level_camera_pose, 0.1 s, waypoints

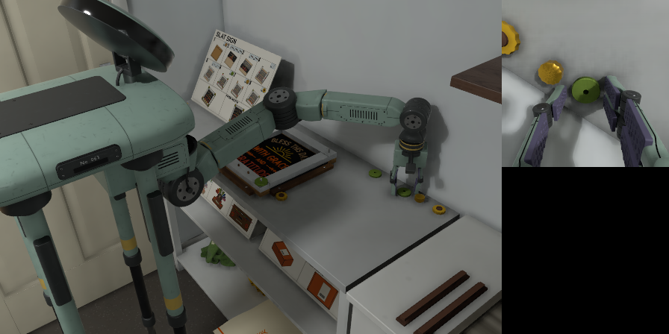R 405 824 1117, 4 99 9, -97 2 25, 49. Base. Camera 848, -3 55 84, 100 5 0
R601706529504599509403502525049 B500500500

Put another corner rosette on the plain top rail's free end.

R601707529
